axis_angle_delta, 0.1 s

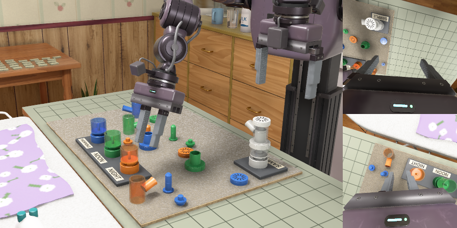R 704 -17 972, 41 4 -91, 11 -99 0, 31. L 579 238 1125, 0 0 -100, 18 98 0, 110. Base. Camera 1348 631 1371, -70 -62 -35, -67 74 1

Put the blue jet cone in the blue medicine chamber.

right position: -0.3 4.4 -1.4; rotation: 0.12 -0.75 0.65 5.4
left position: 0.0 0.1 0.0
base: 0.0 0.0 0.0
